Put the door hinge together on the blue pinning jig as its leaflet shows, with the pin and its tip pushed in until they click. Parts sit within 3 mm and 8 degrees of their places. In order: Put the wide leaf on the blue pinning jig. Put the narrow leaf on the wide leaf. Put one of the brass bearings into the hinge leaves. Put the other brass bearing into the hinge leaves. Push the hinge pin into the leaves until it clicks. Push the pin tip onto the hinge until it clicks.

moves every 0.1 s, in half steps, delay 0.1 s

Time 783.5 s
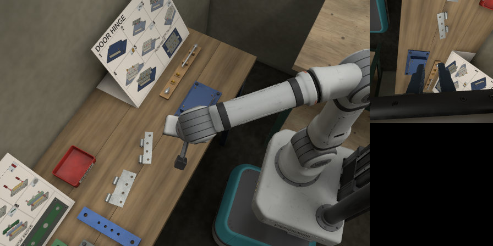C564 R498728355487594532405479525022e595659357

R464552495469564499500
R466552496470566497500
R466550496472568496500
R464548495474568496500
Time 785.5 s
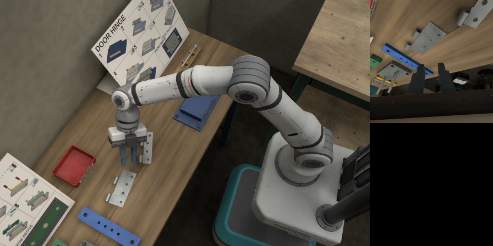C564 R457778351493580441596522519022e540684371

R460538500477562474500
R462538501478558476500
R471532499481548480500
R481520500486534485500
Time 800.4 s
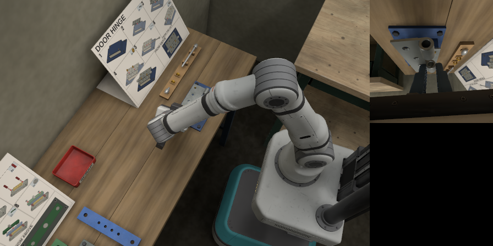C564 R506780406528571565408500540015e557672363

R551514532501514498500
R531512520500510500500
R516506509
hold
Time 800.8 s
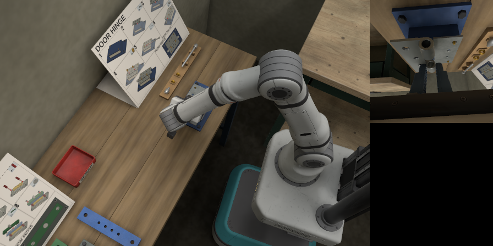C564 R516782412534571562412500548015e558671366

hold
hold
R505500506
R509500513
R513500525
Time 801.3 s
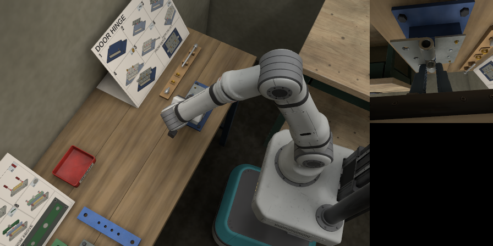C564 R517783413534571562412500548015e558671367

R515502532499500497500
R517504534
R515506532
R512510523
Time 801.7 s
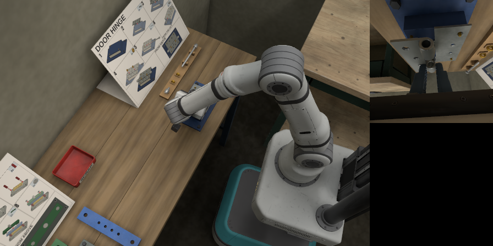C564 R520784420535571561412501548015e559671370

R507516511
R503520503
R500522500
R500518500
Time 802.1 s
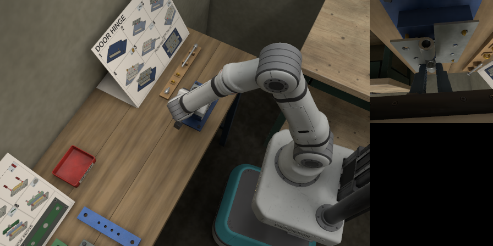C564 R521787422535571562412501548015e556673372

R500514500
R500508500
R501506498
hold
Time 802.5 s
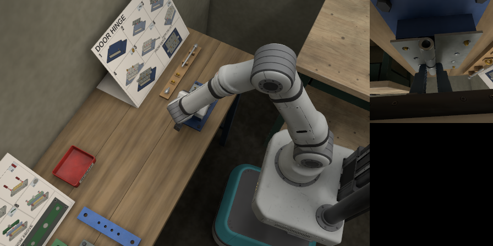C564 R521790422535571562412501548015e555674372

hold
hold
R498500499500500500510
R498500499500500500505
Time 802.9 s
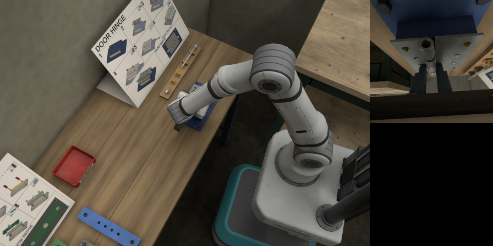C564 R521791422534571562412501548019e555674372

hold
R502498501
hold
hold
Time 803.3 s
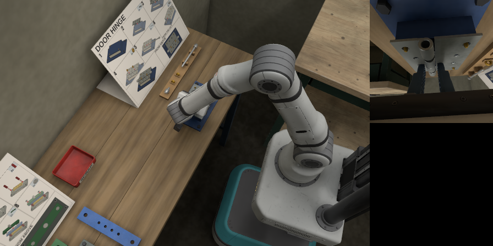C564 R521790422534571562412501548020e555674372

R500496500
R500486500
R497474503495500503500
R489464507487500507500
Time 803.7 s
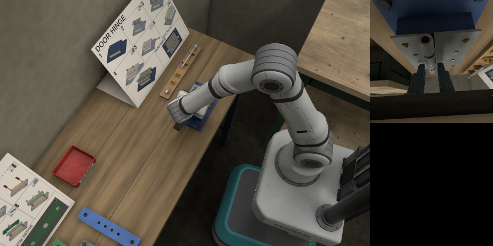C564 R521788422534572561412501548020e557672372

R481468515472502515500
R468484523455502524500
R456496533442500530500
R449502537437500535500
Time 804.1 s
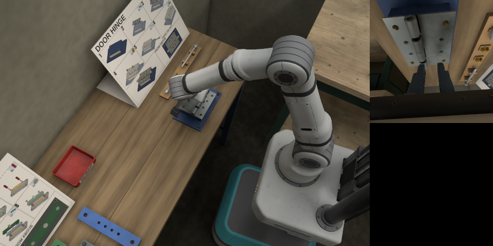C564 R515783427522590536412502548020e566669377

R446504538434500536500
R445502537434500538500
R445502537434500538500
R445502535434500538500
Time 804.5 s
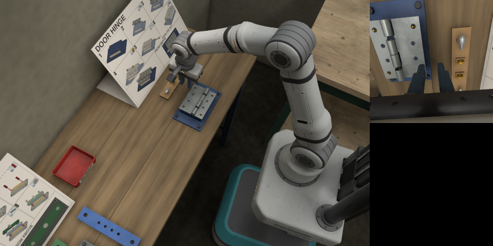C564 R504784435496599491412501548020e566673392

R448508534434500538500
R453516529434500536500
R464520522444500531500
R477518514459500523500
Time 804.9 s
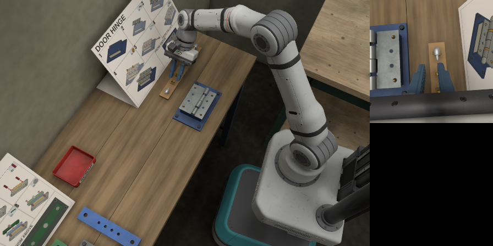C564 R494787442473582449412500547020e561687412

R488512505477500514500
R496504501490500505500
hold
R501500498
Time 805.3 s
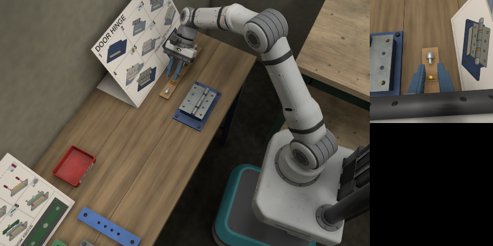C564 R493788443468574441412500547020e559692417

hold
hold
R504510501
R506520502
R507532504
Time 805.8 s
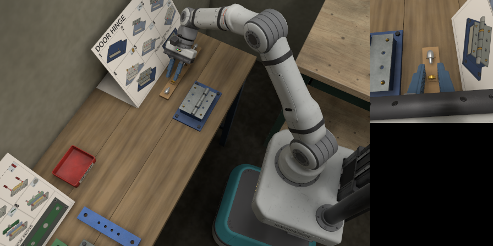C564 R493790443468574441412500547020e559693418

R505534504
R504528501
R502518501500502500500
hold
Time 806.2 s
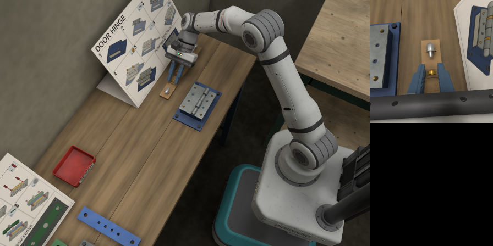C564 R494796443468574441412500548020e558695420

hold
R500500500500500500493
hold
hold
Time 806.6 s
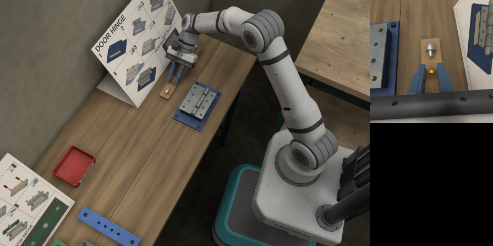C564 R494796444468574441412500548016e558695420

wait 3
R500488500
R503474497
R508454488
R516442476
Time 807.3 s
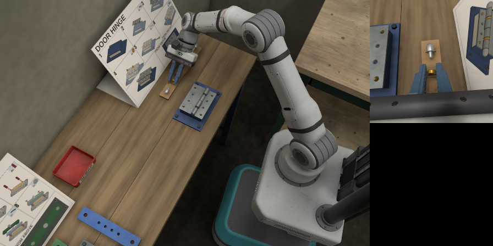C564 R494793443468574441412500548016e560692418

R529444453
R544456432
R553474416
R557490411
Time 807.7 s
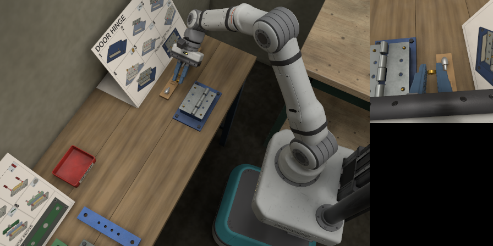C564 R501782432468574441412500548016e567680407

R556500413
R552504420
R540506439
R527506460
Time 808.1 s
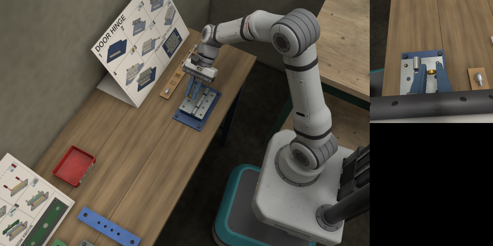C564 R512783414468574441412500548016e574672398

R512504481
R504502493
hold
hold
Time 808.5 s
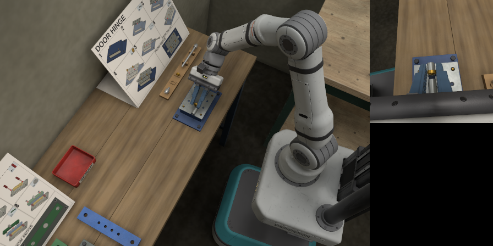C564 R515783410468574441412500548016e575671396

R501504503
R503508503
R505512504
R505516504
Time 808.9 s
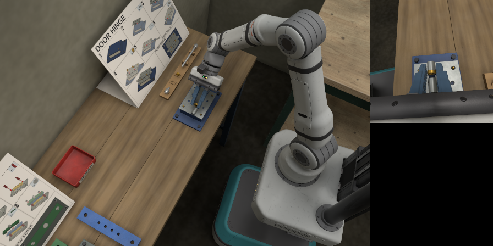C564 R515785411468574441412500548016e574672397

R501518503
R499516502
R500514500500502500500
R500514500
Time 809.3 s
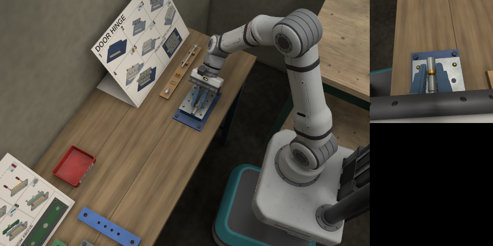C564 R516788411468574441412500548016e573673399

R500512500
R500508500
hold
hold
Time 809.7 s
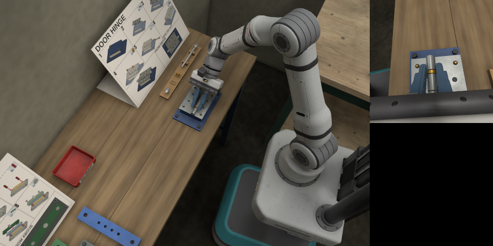C564 R516790411467574441413500549016e572674400

hold
R500500500
R500500500500500500505
hold
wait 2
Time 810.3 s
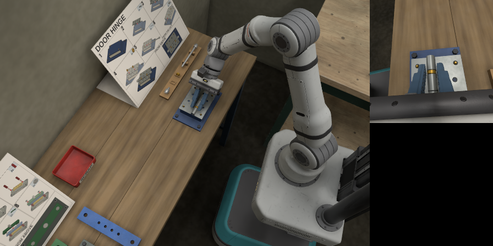C564 R516790411468574441413500549021e572674400

R500498500
R500490500
R499480502
R496468511
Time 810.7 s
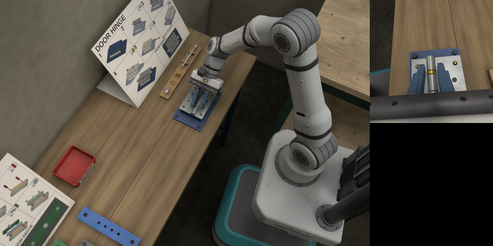C564 R516788411468574441413500549021e573673399

R490462526
R479470548
R470484568
R463494585
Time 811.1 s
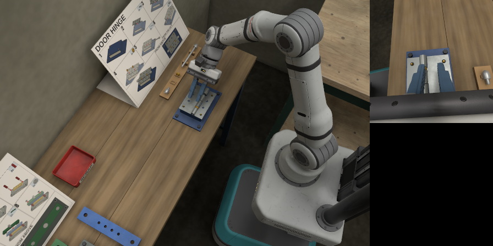C564 R512782421468574441413500549021e572675402

R461498593
R461502591
R462508589500498500500
R464518583
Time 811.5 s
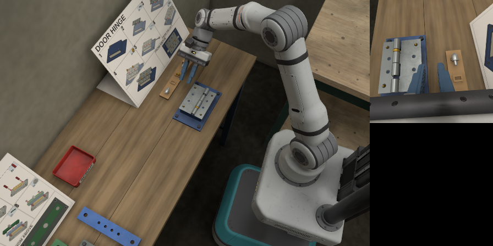C564 R504783440468574441412501548021e567684413

R468528576
R477528554
R487522529
R495512511
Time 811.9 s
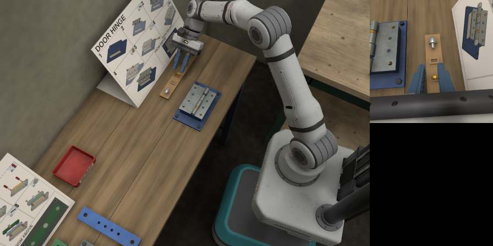C564 R499788452469574441412501547021e562694422

hold
R499500502
hold
R500500500
R501508498
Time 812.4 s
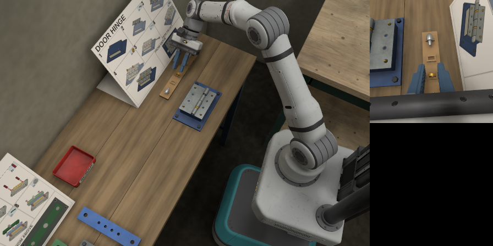C564 R499789453468574441412500548021e562695422

R501518498
R500528500
R502532501
R502526501
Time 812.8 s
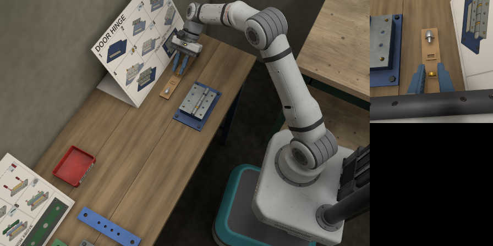C564 R499794452468574441412500548021e561697424

R500516500
R500506500
hold
R502500501502500501493
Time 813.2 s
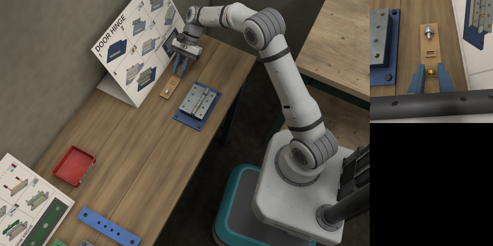C564 R499796452468574441412500548021e560698425

hold
hold
hold
hold
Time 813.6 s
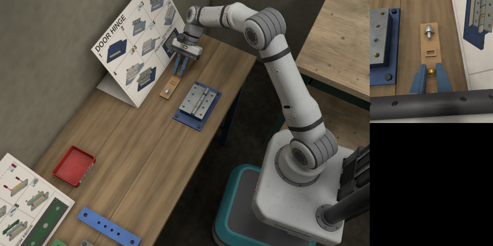C564 R499796452468575442412500548016e561698424

hold
R501488498
R501476496
R507456490
R519444479
R537444461
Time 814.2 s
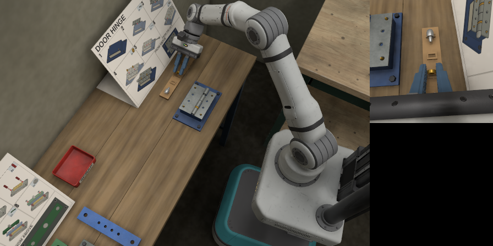C564 R500790451468575442412500548016e563692421

R553458445
R562476433
R567490426
R567500426
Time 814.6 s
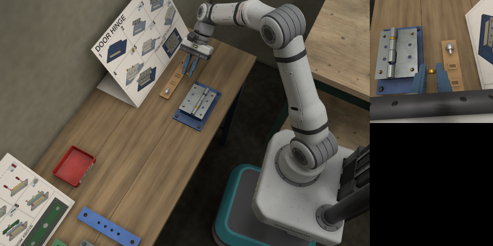C564 R511782439468575442412499548016e572680411

R561504433
R547506450
R531506468
R515504484
